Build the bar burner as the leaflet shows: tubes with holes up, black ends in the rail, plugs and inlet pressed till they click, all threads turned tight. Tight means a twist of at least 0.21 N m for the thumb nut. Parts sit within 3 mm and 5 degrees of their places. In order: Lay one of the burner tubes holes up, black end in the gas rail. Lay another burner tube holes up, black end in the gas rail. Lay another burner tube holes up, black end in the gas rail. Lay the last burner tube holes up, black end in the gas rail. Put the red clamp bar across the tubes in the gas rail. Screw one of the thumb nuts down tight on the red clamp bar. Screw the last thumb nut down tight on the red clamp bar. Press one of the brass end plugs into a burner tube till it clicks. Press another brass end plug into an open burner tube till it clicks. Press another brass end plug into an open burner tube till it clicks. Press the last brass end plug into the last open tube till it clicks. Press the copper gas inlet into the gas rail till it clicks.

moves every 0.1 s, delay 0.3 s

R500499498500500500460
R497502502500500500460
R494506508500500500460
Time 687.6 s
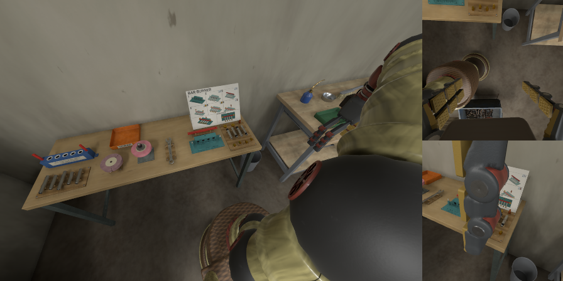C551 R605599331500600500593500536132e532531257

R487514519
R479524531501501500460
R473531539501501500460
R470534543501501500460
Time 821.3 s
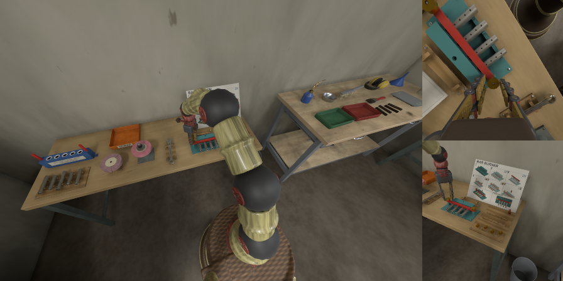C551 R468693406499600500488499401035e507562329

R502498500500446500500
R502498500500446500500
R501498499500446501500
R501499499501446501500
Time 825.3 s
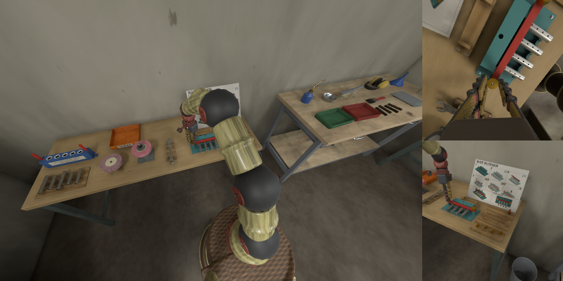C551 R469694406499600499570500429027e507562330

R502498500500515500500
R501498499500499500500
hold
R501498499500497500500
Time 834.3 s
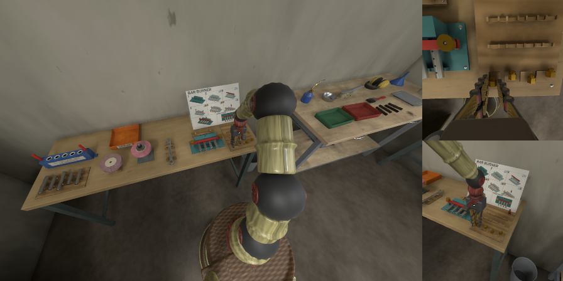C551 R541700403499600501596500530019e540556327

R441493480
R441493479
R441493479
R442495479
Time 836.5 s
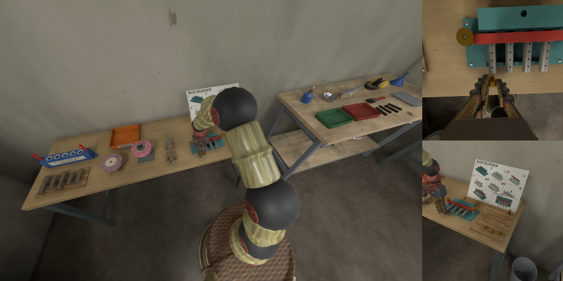C551 R486701385500600501596500529019e515555319

R500500502
R500499503
R500498504
R501498504
R501498503
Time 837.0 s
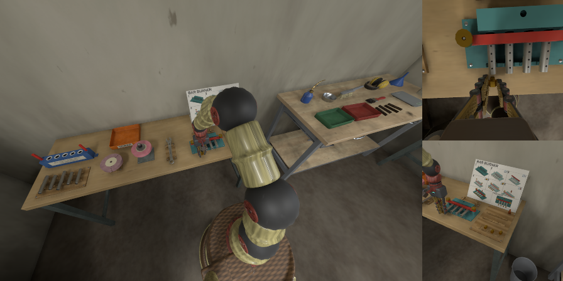C551 R486702386499600501596501528019e515555320

R501498503
R500498503
R500499504
R499498504
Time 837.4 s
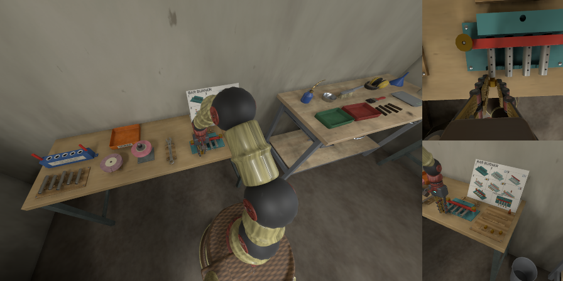C551 R485702388499600501596501528019e515556321

R499497505
R499496505
R499495506
R499495507
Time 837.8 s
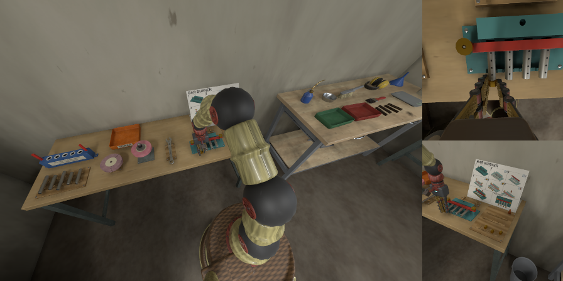C551 R485702389499600501596500528019e514557322

hold
R501498500
hold
R501498500501500500500
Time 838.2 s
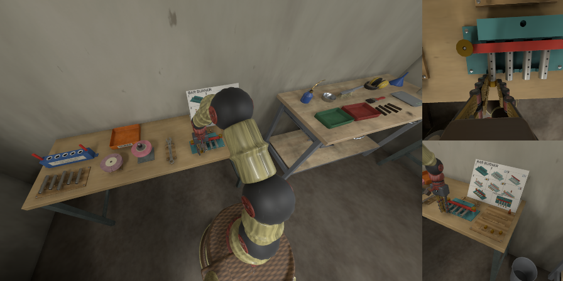C551 R484702390500600499596500528019e514557324

hold
hold
hold
R501498500501500500510
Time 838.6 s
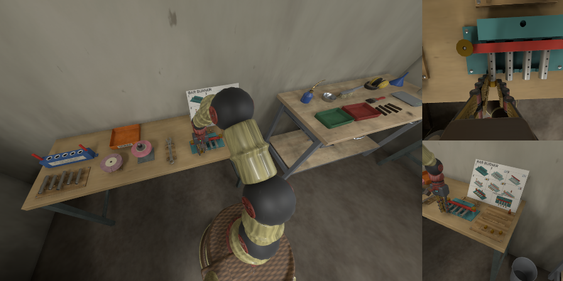C551 R485702390500600500596500528019e514557322

R501498500501500500508
hold
hold
hold
hold
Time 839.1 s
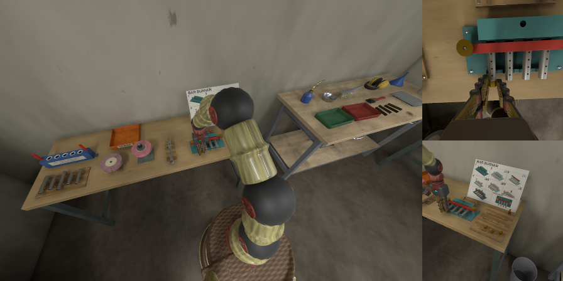C551 R485702390500600501596500528019e514557322

R502498499
hold
hold
hold
R501491499
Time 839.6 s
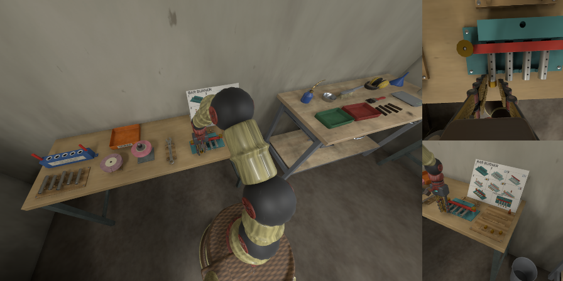C551 R485702390500600501596500528027e514556321

R502483499
R504476500
R510474502
R524478506
R539484511
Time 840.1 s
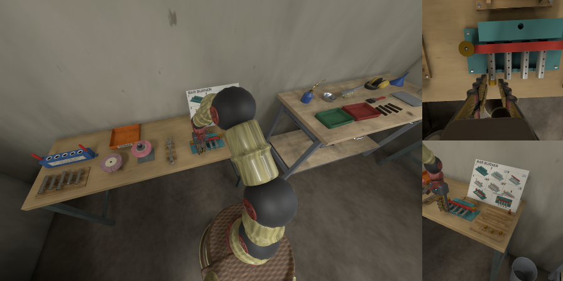C551 R485697390500600501596500528027e516553318

R553493515499500500500
R560498518
R562502518
R562504518499499499500
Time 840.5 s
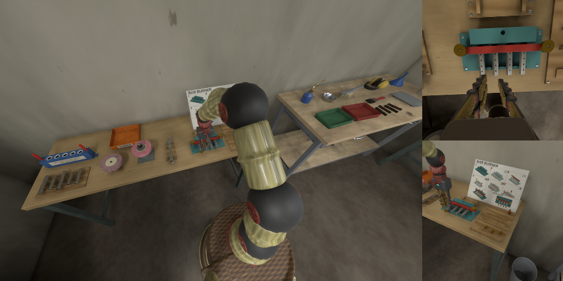C551 R497689394499600501596500528027e524550318

R562505517
R561505518
R558505517
R554504516500500498500
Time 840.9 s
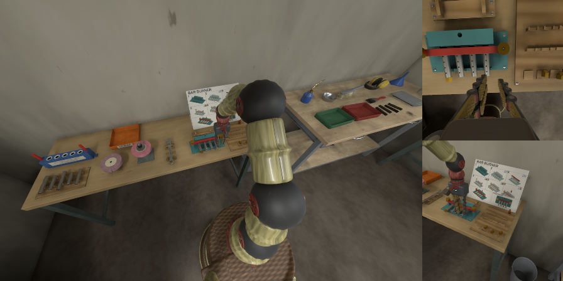C551 R523691401499600499596501529027e534553323

R545504512
R534504509
R519505505
R508505502
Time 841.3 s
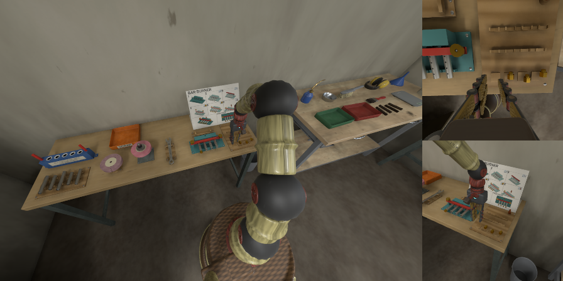C551 R547693409499600499596501529027e544557329

R502503500
hold
R499498499
hold
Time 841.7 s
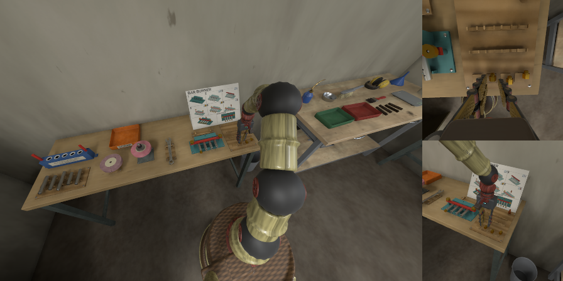C551 R555696411500600499596501529027e546559331

hold
hold
R498498498
hold
R498498498
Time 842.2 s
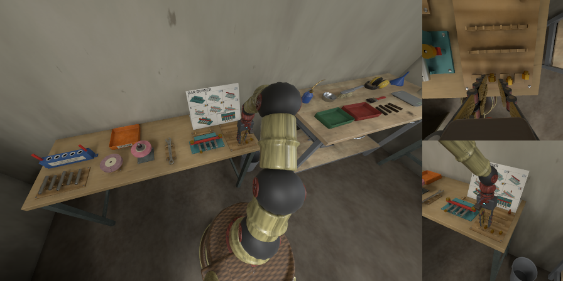C551 R555696411500600499596500529027e546559331

hold
hold
hold
R500502499
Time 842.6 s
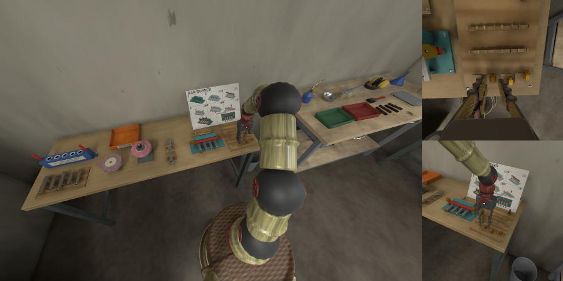C551 R554696411500600499596500529027e546559331

R500506499
R500511499
R500512500
R499510499
R499506498
